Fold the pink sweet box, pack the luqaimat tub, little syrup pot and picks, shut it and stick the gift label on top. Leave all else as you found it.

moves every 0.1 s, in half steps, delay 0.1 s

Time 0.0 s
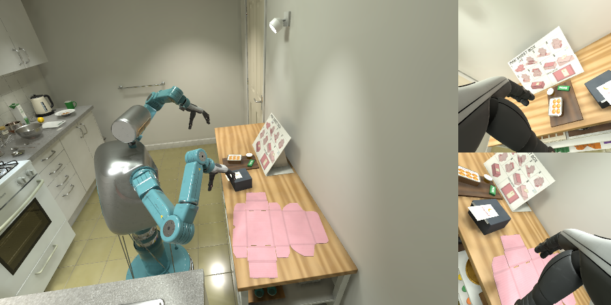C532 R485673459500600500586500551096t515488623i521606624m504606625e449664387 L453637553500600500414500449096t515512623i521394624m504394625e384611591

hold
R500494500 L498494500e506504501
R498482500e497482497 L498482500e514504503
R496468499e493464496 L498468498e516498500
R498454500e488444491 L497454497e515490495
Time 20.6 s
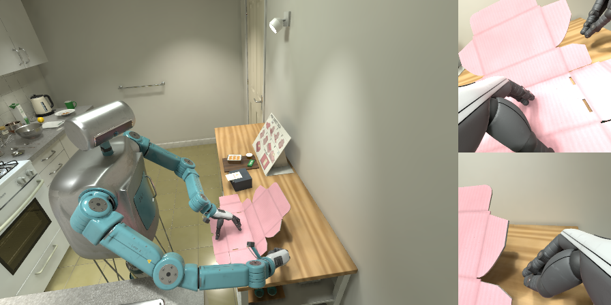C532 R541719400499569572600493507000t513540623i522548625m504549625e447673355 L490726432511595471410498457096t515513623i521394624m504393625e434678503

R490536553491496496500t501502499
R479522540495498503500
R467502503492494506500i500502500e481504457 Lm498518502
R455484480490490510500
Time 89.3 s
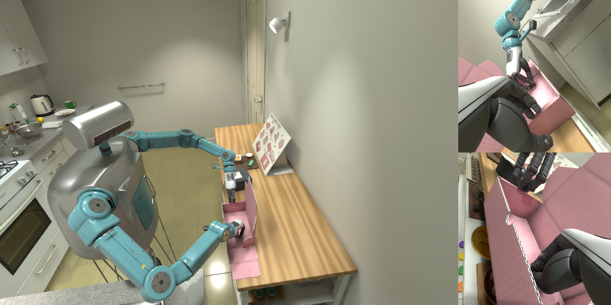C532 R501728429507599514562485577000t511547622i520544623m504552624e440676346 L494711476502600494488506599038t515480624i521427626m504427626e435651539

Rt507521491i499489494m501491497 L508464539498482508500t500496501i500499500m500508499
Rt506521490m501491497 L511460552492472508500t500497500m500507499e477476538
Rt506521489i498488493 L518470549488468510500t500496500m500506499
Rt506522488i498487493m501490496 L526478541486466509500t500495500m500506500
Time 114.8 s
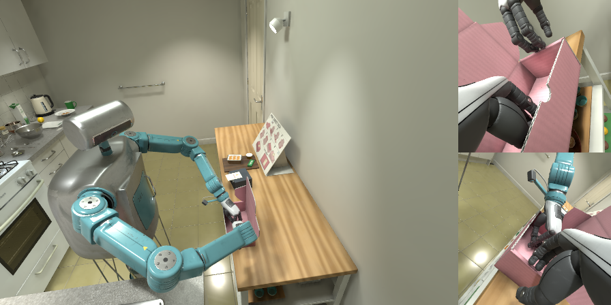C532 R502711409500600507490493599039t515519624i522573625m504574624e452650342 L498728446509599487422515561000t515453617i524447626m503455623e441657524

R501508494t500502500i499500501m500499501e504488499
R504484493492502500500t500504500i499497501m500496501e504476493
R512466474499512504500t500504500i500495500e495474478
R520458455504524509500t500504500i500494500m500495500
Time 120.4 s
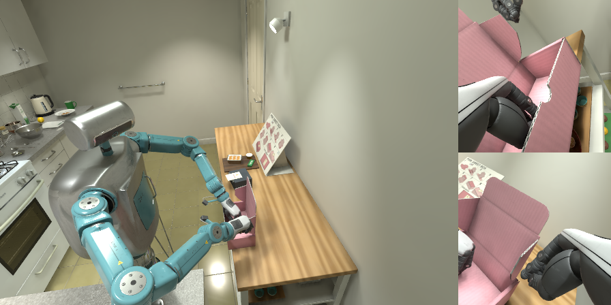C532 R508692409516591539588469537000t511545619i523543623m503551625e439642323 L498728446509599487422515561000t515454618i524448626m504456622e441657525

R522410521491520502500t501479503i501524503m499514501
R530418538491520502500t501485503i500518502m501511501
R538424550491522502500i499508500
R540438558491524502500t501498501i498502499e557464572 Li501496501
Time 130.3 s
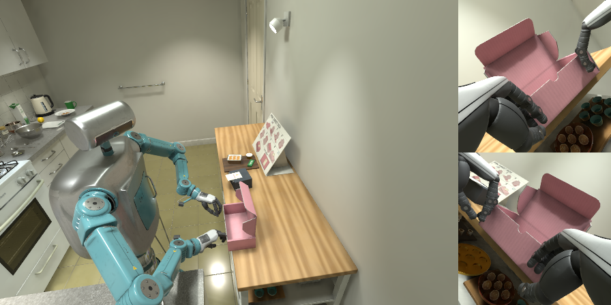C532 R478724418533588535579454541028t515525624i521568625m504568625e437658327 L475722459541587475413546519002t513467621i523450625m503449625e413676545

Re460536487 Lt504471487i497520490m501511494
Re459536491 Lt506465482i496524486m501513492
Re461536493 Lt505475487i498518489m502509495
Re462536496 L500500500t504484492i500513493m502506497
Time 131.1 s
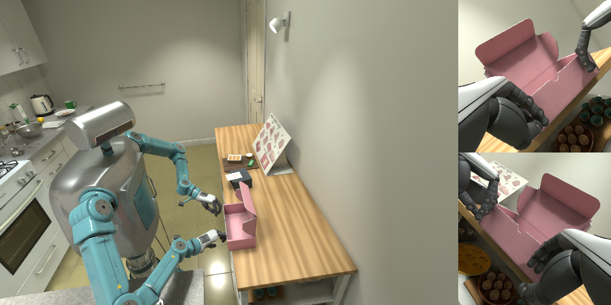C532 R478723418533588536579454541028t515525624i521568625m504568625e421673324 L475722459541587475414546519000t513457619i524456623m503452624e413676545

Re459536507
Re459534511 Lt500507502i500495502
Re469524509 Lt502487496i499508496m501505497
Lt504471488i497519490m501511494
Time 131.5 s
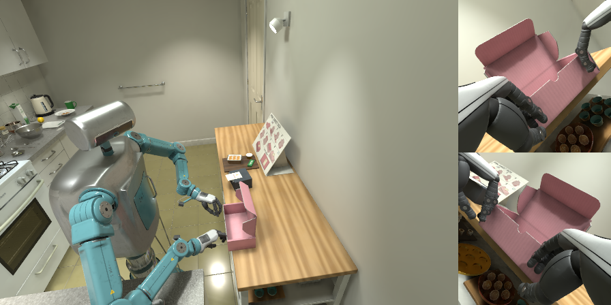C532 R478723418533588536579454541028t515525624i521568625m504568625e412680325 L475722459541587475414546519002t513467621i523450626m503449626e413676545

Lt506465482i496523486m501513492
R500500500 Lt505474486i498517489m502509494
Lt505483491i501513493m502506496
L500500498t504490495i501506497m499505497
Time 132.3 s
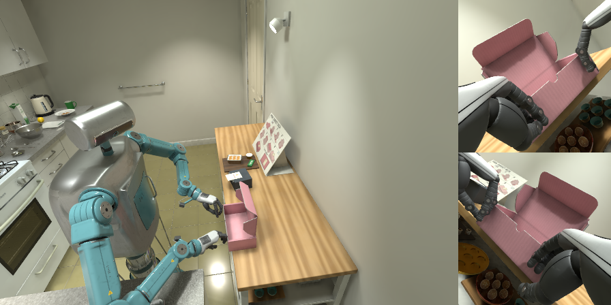C532 R480723416533587535579454540028t515525624i521568625m504568625e411681325 L477722457541587474413546519000t513458619i524454624m503451625e415676544

R514500483500502500500 L518500484500502500500t501502501i499500500m500500499
R516500485500502500500 L518498486t503482494i497513494m501507496
R534500504 L536498506t505467484i496523487m502512493e519486498
R555500527 L555500529t505469484i496520488m501511494e519474508
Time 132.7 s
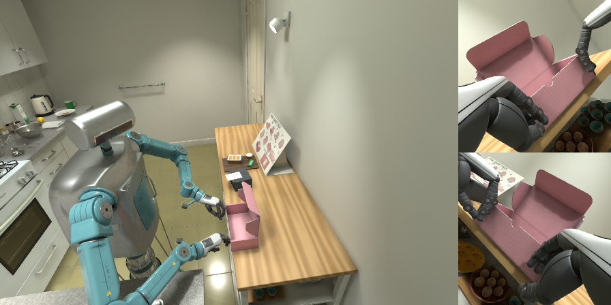C532 R483724413534587535580454539028t515525624i521568625m504568625e411679324 L481722454541587474414546520000t514458619i524457623m503453623e417677540

R566502542 L566502542t504479489i497511493m501508495
R568500542 L568500542t503487494i501508496m500506497
R566498542 L566498542t503494497i502503499m497505498
R566498542 L566500542t503502500i505498502m497502499
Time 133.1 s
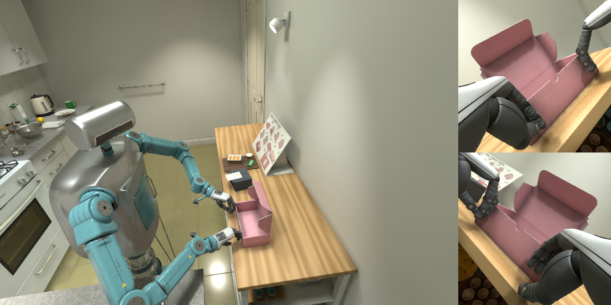C532 R497724421533588535579454539028t515525624i521568625m504568625e421682332 L495722462541587474414546520000t510455618i518458622m506450625e421672542

R566500542 L566500542t503509502i506493503m499499500
R567500540 L567500540t501512503i503491503m499498501e522478495
R560500534 L560498536
R549500529 L549498529t501500501i500498501m500501500
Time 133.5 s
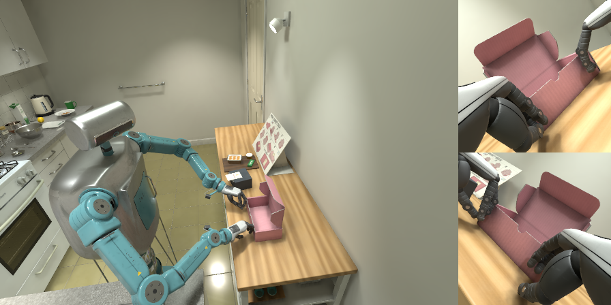C532 R511724430533588535579454540028t515525624i521568625m504568625e433682343 L510722471541587474414546520000t512464620i523453624m503449626e424668542

R526500520 L526500520t503481493i498510495m501508495
R507498514 L507500514t506466484i497520488m502513492
Lt505469483m501512492
R498500502 Lt504480489i498510494m501508495
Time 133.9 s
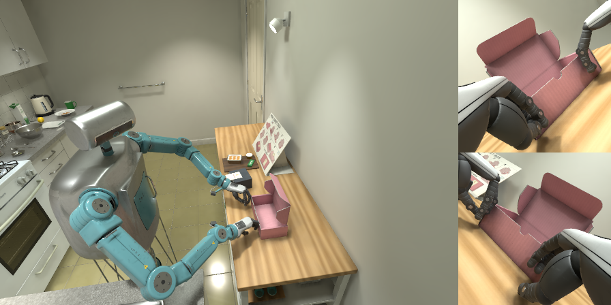C532 R516723434533588535579454540028t515525624i521568625m504568625e437682350 L514722475541587474414546520000t513455618i521459622m503452624e426666541

Lt503488493i501507496m501507496
R500500500 Lt503495497i503502500m500505498
R499498496t500498500i500502500m500502500 L497498505t503499499i504499501m502503499
R486484464t500493500i500508500m500508500 L476484534t502510503i505489505m501492503
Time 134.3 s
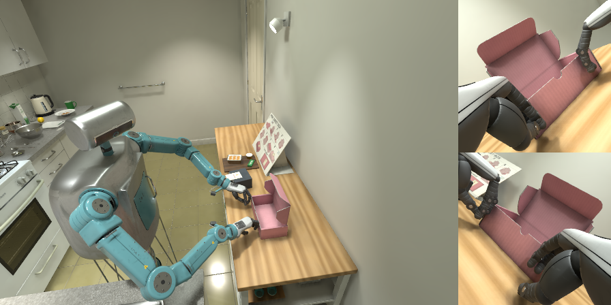C532 R516723434534587535579454539028t515525624i521568625m504568625e437682350 L514722475541587474414546520000t511456618i520458622m503451624e426666541

R470466424t500487500i500513500m500513500e477466419 L453468565t499531507i504462507m498469506
R461450407498500502500t500483500i500516500m500517500e473448402 L439452581502500502500t497549505i505444503m498451503
R459442409497500503500i500512500e472438408 L435446580503500505500t501547501i500450498m501454499
R462438414494502507500e474426414 L438442576504498509500m502472496
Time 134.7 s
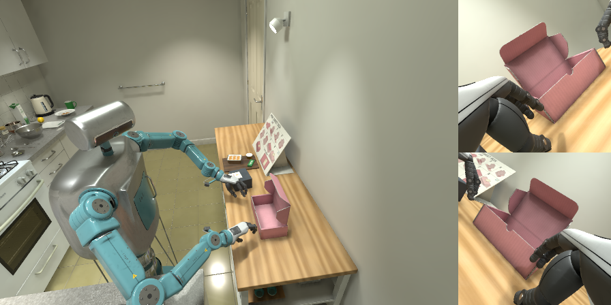C532 R510716419533588534580455540057t515511625i521583626m504583625e433676336 L504714489540588475413545520062t510491625i527415629m501414630e418660553

R464432416490504510500 L439438572507496514500t503513498i496488497
R463428420489504514500 L439432568508496518500t502504499
R462424422488504516500 L438430564510496519500t502500500m501499499
R461422426486504515500 L439428562510496519500i499499500
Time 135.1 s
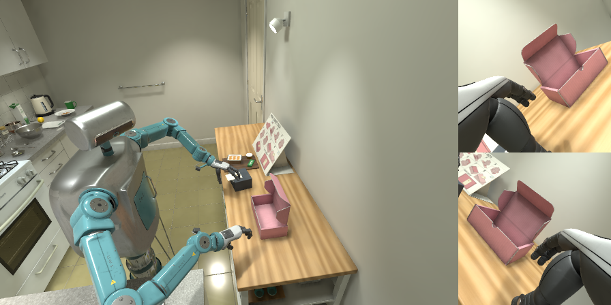C532 R502701401527592527584463540066t515506624i521587626m504587625e427659320 L491701504532593480409536520096t513512622i523396625m503395626e405644566

R461420428486504517500 L437426560510496521500i499500500
R462418430486506517500 L438424558511494523500
R464418432483506519500 L441426554514494528500
R465424437481506522500 L449442544515494532500t501499501i499500500m500501500
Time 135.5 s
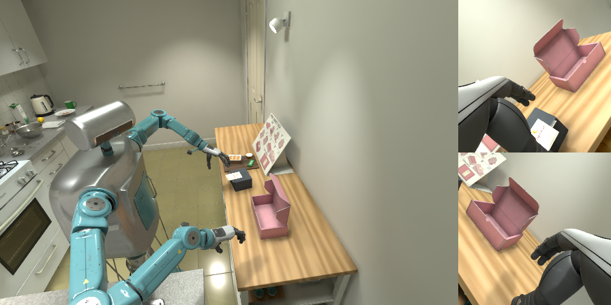C532 R493684385517597516589478539066t515506624i521587626m504587625e419643310 L477685517519598489404520518096t514511623i522396625m504395626e390632572

R469432446478508526500 L460460532517494533500
R479458465481506522500 L478480518513494523500
R491484484486504515500 Le513486499
R499498496492502508500 L502498500501500504500
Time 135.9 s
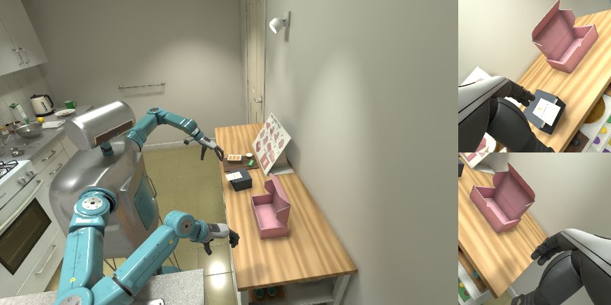C532 R487673375502600502593497537066t515506624i521587626m504587625e416636308 L469678523500600499401501515096t515510624i521396625m504396626e387628572

R500500500 L502498500
hold
hold
hold
B506503500
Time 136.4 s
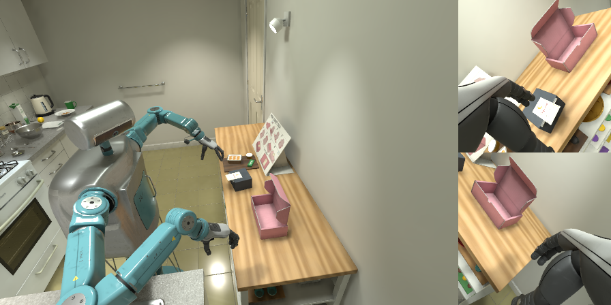C532 R486673374500600500593500536066t515506624i521587626m504587625e418636309 L469678524499600499401499515096t515510624i521396625m504396626e388627572

B517509500
B529515501
B540520501
B548524501
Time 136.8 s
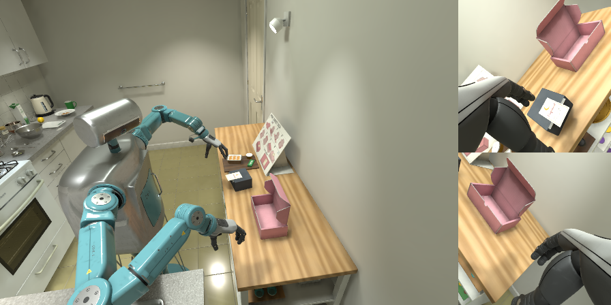C532 R495673380500600500593500537066t515506624i521587626m504587625e425636313 L477678529500600499401500515096t515510624i521396625m504396626e394627576

B552527501
B552527501
B549525501
B543522501
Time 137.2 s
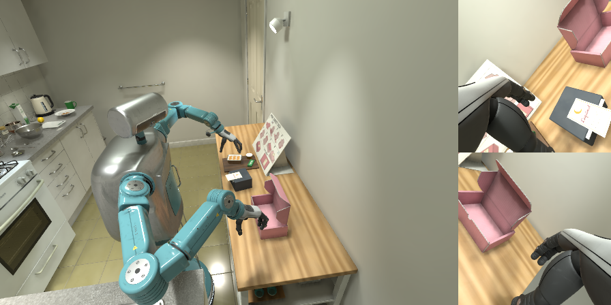C532 R516673395500600500593500537066t515506624i521587626m504587625e446636327 L499678544499600499401499515096t515510624i521396625m504396626e414627590

B534518501
B523512500
B510505500
hold
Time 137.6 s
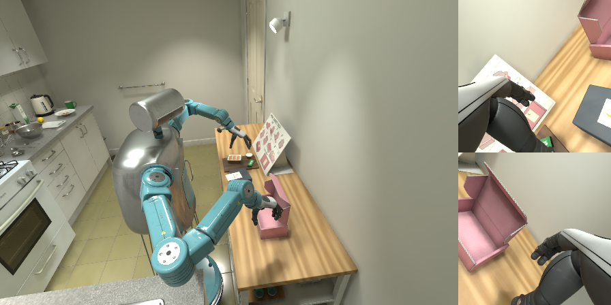C532 R530673404500600500593500537066t515506624i521587626m504587625e461636337 L512678553499600499401499515096t515510624i521396625m504396626e428627600

hold
R498500500
hold
hold
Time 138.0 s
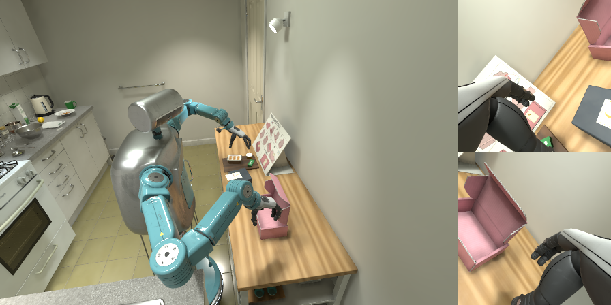C532 R529673403500600500593500537066t515506624i521587626m504587625e461636337 L511678552499600499401500514096t515510624i521396625m504396626e428627600

hold
hold
R500508500e500510500 L500508500e500514500
R502522500e504530501 L502522500e502538502
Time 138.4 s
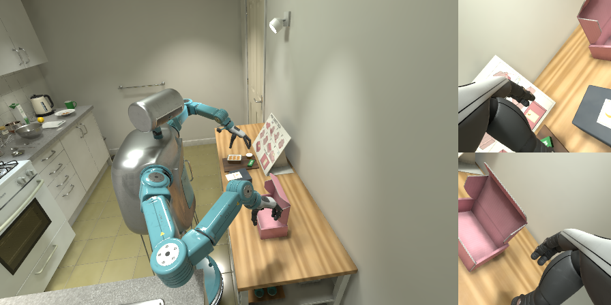C532 R529673403500600500593500537066t515506624i521587626m504587625e461636338 L511678552500600499401500514096t515510624i521396625m504396626e429627600

R502536500e506550501 L502538500e503560503
R502548500e506560501 L502548500e503570503
R500556500e504560501 L502556500e503570503
R500556500e504556499 L500556500e503564503
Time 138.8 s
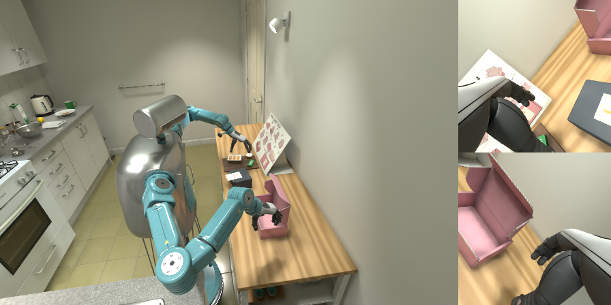C532 R529682403500600500593500537066t515506624i521587626m504587625e462645338 L511687552499600499401499514096t515510624i521396625m504396626e429638601

R500552500e504552499 L500552500500500502500e503560503
R500546500e504550499 L500546500e503556503
R500544500e504548499 L500544500500500500500e502556502
R500540500e504546499 L498540500e502554502
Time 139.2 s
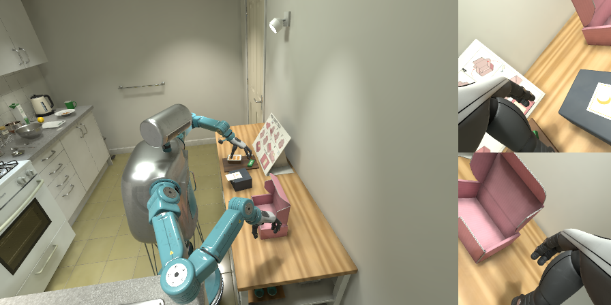C532 R529693403500600500593500537066t515506624i521587626m504587625e462657337 L511698552498600499401499514096t515510624i521396625m504396626e430651602

R498534500e504544499 L498534500e502550502
R498520500e504536499 L500522500e502542502
Re504520501 L500506500e502524502
hold
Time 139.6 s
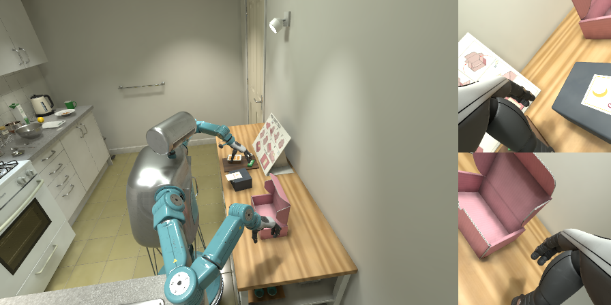C532 R529699403500600500593500537066t515506624i521587626m504587625e463666337 L511704552499600499401499514096t515510624i521396625m504396626e430662602

L498500500
L500504500500500500500
hold
L500500502500504498500
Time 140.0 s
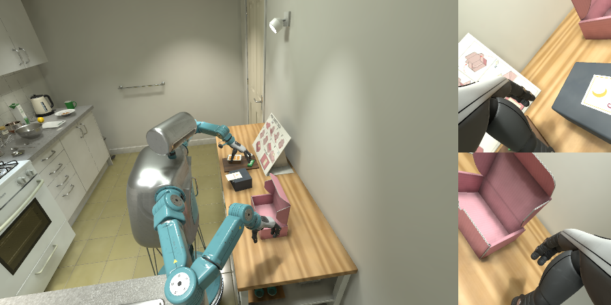C532 R529699403500600500593500537066t515506624i521587626m504587625e463666337 L511704552499600499401499515096t515510624i521396625m504396626e430662602

L497494503503518495500
L496490507506530491500
L495490515508536492500
L491490521508538492500
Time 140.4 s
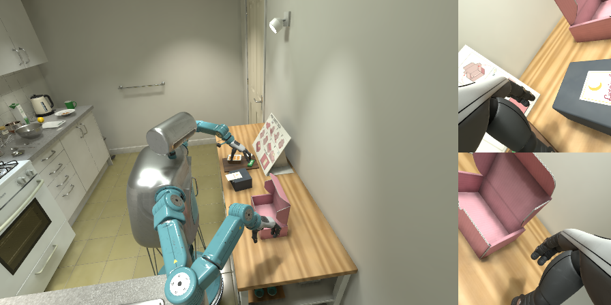C532 R529699403500600500593500537066t515506624i521587626m504587625e463666337 L510703554504600502404503529096t515510624i521396625m504396626e427661602

L490492526507538489500
L489494532507536489500
L488496536506536491500
L487496540508538492500
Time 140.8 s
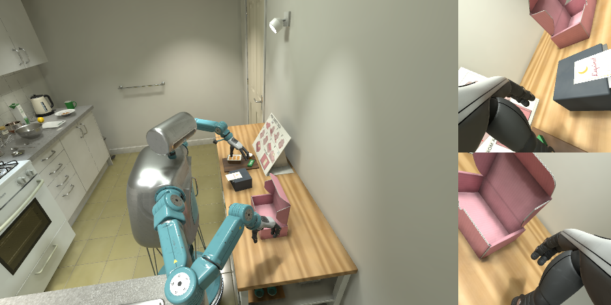C532 R529699403500600500593500537066t515506624i521587626m504587625e463666337 L508701560512599505416507554096t515510624i521396625m504396626e420656603

L486498542508538490500
L486500544508538490500
L486500546508536492500
L486502546508536492500
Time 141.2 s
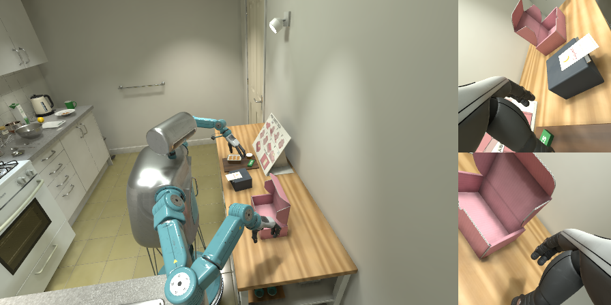C532 R529699403500600500593500537066t515506624i521587626m504587625e463666337 L506700569521598506435509576096t515510624i521396625m504396626e413653602

L486504546508538490500
L486506544508538490500
L486508544508538492500
L487512540508538492500
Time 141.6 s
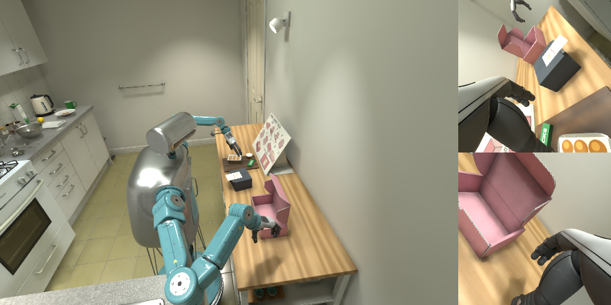C532 R529699403500600500593500537066t515506624i521587626m504587625e463666337 L503701579529596504459508591096t515510624i521396625m504396626e411652602

L488514536508538492500
L491514533508536490500
L491516529508536490500
L493520523508538492500
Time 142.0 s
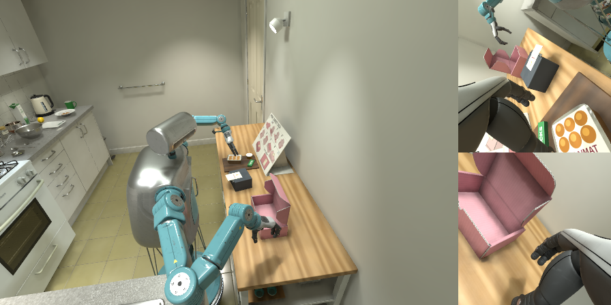C532 R529699403500600500593500537066t515506624i521587626m504587625e463666337 L501704586537593500485505599096t515510624i521396625m504396626e413654602

L494522517508538492500
L498520510506532491500
L499512504503518495500
hold
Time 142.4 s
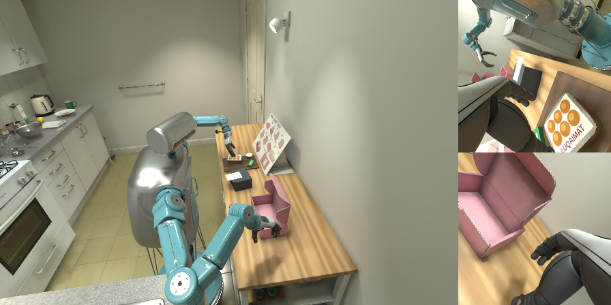C532 R529699403500600500593500537066t515506624i521587626m504587625e463667337 L500708589542590495511501599096t515510624i521396625m504396626e417656602

hold
L501526504
L500552508
L500560508
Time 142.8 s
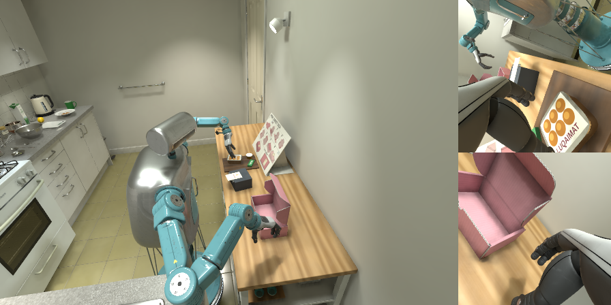C532 R529699403500600500593500537066t515506624i521587626m504587625e463666337 L500711590542590495511501599096t515510624i521396625m504396626e418657602

L501552504
L500542502
L500532502
L500518500
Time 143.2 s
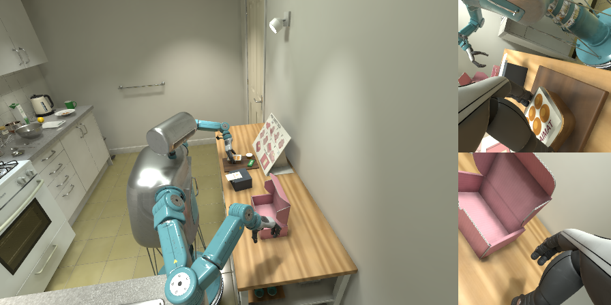C532 R529699403500600500593500537066t515506624i521587626m504587625e463667337 L500722591542590494511501599096t515510624i521396625m504396626e420659603

hold
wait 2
Lt500493501i500505501m500504500
hold
Lt500494500i500505500m500504499
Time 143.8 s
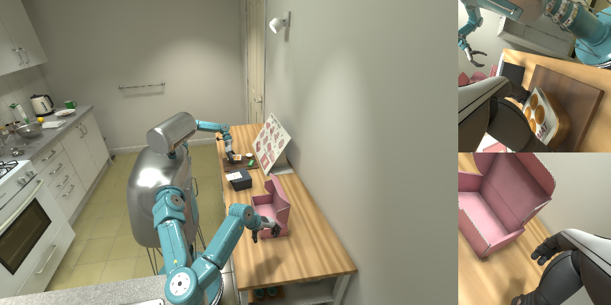C532 R529699403500600500593500537066t515506624i521587626m504587625e463667337 L500723590542590495511501599096t515509624i521397625m504397626e420659603

Lt500496500i500504500m500504500
Lt500496500i500504500m500505500
Lt500495500i500504500m500505500
Lt500495500i500504500m500505500
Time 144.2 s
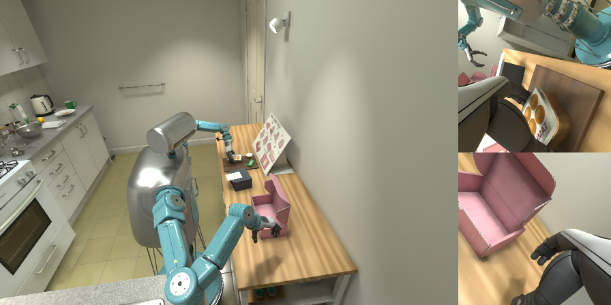C532 R529699403500600500593500537066t515506624i521587626m504587625e463667337 L500723590542590495511501599083t515501624i521404626m504402625e420659603

Lt500495500i500504500m500505500
Lt500501500i500499500m500505500
Lt500497500i500501500m500501500
Lt500491501i500504501m500501500
Lt500486501i500508501m500502500
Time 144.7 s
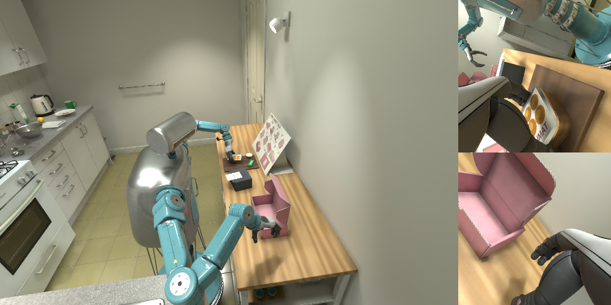C532 R529699403500600500593500537066t515506624i521587626m504587625e463667337 L500723591542590495511501599076t516498624i521407626m504407625e420659603

Lm500504500
Lt500489500m500505500
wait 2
L500486500
L500472500
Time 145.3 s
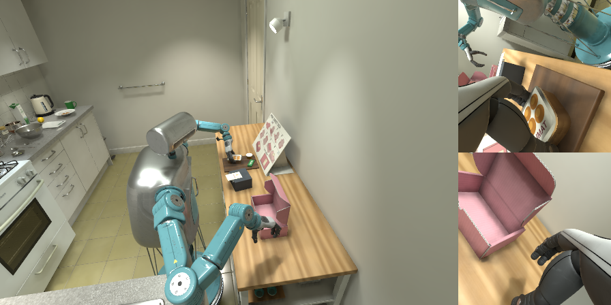C532 R529699403500600500593500537066t515506624i521587626m504587625e463667337 L500723590542590495511501599072t515495625i521408626m504407625e420659603

L500454500
L497444495
L491438469500498500500
L483442437500494500500
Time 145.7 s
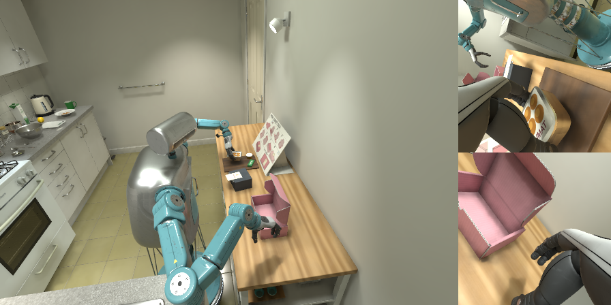C532 R529699403500600500593500537066t515506624i521587626m504587625e463667337 L500715590542590495511501599072t515495625i521408626m504407625e419657603

L487454413500492500500
L494468400500492500500
L501480396500494500500
L505486395498494500500
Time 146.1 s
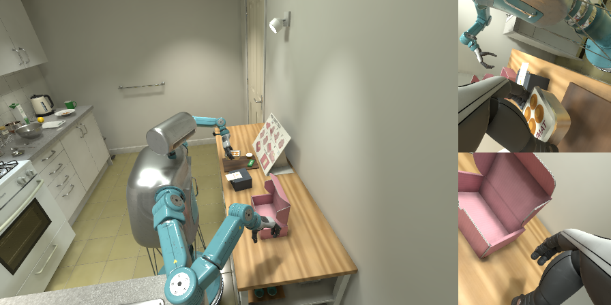C532 R529699403500600500593500537066t515506624i521587626m504587625e463667337 L498705573542591498506500600072t515495625i521408626m504407625e412653602

L510488394498494500500
L512490394498494500500
L514492394498494500500
L516494395498494500500
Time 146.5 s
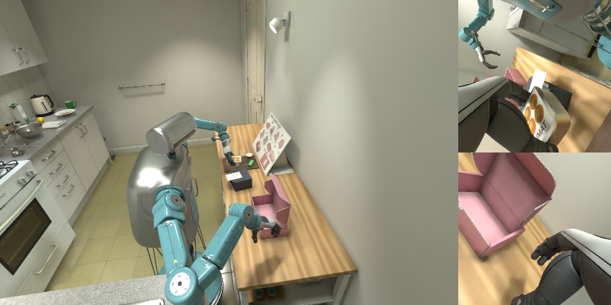C532 R529699403500600500593500537066t515506624i521587626m504587625e464667337 L499702551543590500501500600072t515495625i521408626m504407625e417655602

L516496395498494500500e579536497
L517496395
L521496396500496500500
L523500397500494502500
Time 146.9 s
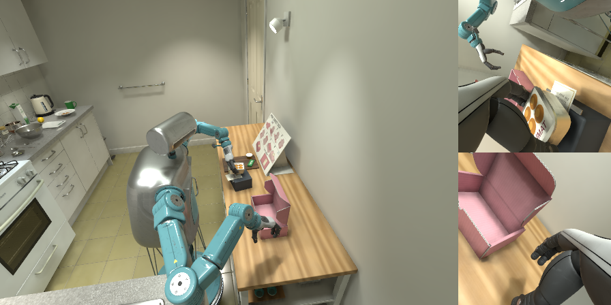C532 R529699403500600500593500537066t515506624i521587626m504587625e464667337 L503701528543590501498500600072t515495625i521408626m504407625e434663602

L525500397498494502500
L527502397498494500500
L529502398498494500500
L531502398500494500500
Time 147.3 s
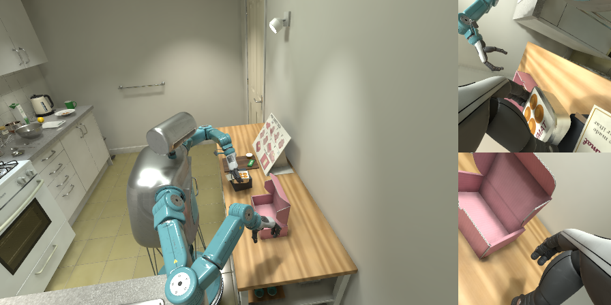C532 R529699403500600500593500537066t515506624i521587626m504587625e464667337 L508701506542591503493500600072t515495625i521408626m504407625e459671592

L535502401500494500500
L538502402
L542504403498498500500
L546506404
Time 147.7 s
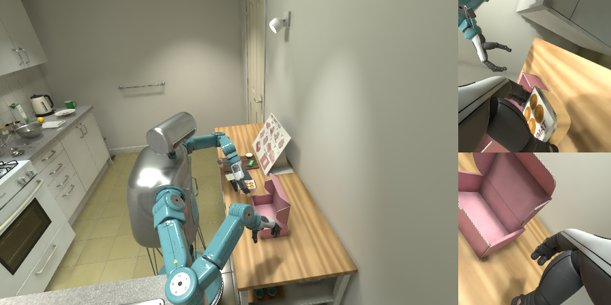C532 R529699403500600500593500537066t515506624i521587626m504587625e464667337 L516702485542591504489500599072t516495625i521408626m504407625e479676574

L552506407
L551508417500500498500
L534504450
hold
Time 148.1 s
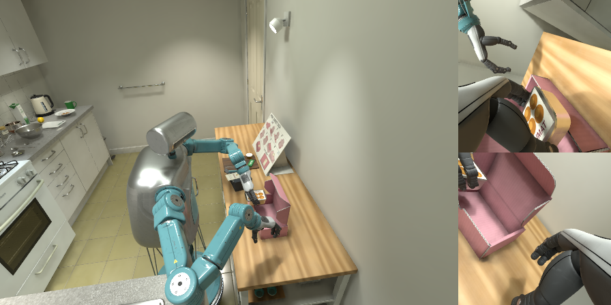C532 R529699403500600500593500537066t515506624i521587626m504587625e464667337 L526703465542591505489500599072t516495625i521408626m504407625e491677555

L502500500
L502500502498500500500
L506502501e499494504
L526508504
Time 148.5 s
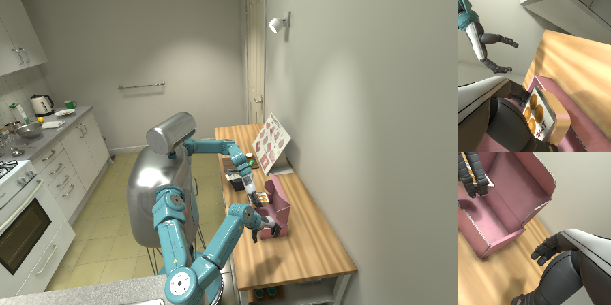C532 R529699403500600500593500537066t515506624i521587626m504587625e464667337 L528704463542591505489500599072t516495625i521408626m504407625e492677552

L548520507
L550538507
L540552505
L522560503
